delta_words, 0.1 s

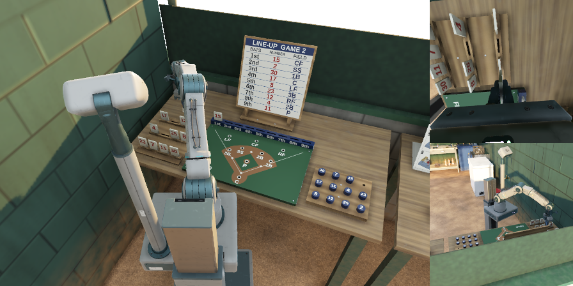R -210 1025 1291, 0 100 0, 41 0 91, 5. Base. Camera 1990, -4 71 70, 100 5 0

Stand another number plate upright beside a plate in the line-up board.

R right 56 down 3 near 22 tipaway 0 close 5 B500500500
